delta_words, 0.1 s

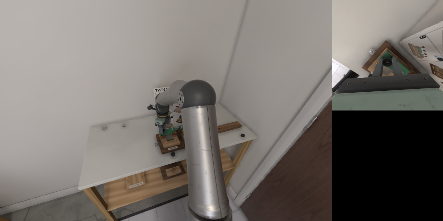R -21 598 604, -1 100 1, 42 0 91, 24. Base. Camera 677, 0 59 81, 100 0 0

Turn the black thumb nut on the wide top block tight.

R left 1 away 1 cw 28 close 5
